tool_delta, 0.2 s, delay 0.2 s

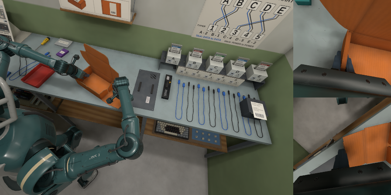R -80 742 391, 0 100 -1, -83 1 56, 0. L -361 758 620, 29 84 46, 83 2 -56, 9. Base. Camera 779, 7 86 51, 100 -8 0

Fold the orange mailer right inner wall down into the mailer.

R500526471498500500500 L495498510504501500498 B500500500
